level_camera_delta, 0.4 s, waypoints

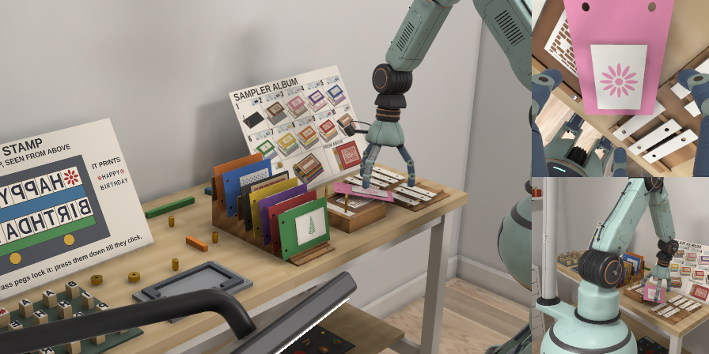R 290 749 1832, -8 98 -16, 56 18 81, 136, tips 0 -76 147, 66 38 146, -66 38 146. Base. Camera 821, 0 38 93, 100 -1 0

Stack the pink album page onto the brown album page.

R499524494501500499487t500505501i495497501m505497501 B500500500
